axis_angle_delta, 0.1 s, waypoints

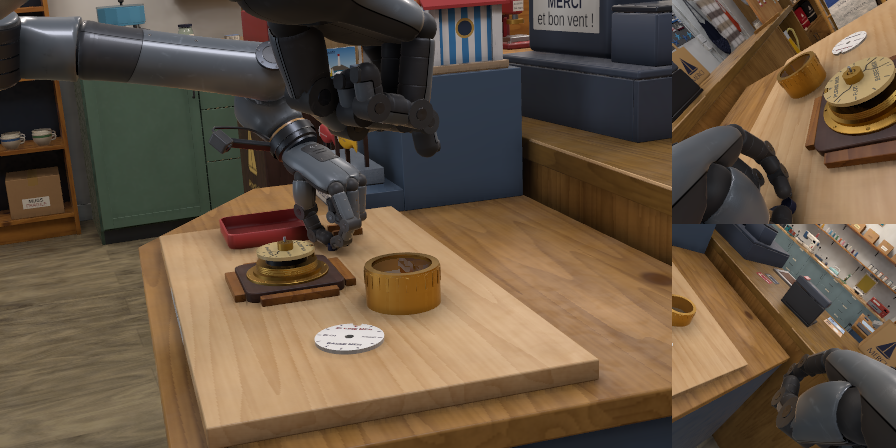R 515 -193 1085, 8 3 -100, 92 37 9, 0, tips 35 77 95, 30 110 120, 6 40 65, -13 38 60. L 629 389 864, 7 -11 -99, -56 82 -13, 0, tips 17 -36 107, 25 -58 110, 6 -45 64, -14 -42 57. Camera 383 -698 1195, 22 94 -26, 97 -24 -7

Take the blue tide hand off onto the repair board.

right position: 0.0 -0.1 0.1; thumb: 0.0 0.0 0.0; index: 0.0 0.0 0.0; middle: 0.0 0.0 0.0; ring: 0.0 -0.1 0.1
left position: 0.0 0.0 -0.3; rotation: 0.32 0.86 -0.39 0.2; gripper: 0.7; thumb: 0.0 0.8 0.0; index: 0.1 -0.7 0.0; middle: 0.0 0.0 0.2; ring: 0.0 0.0 0.2
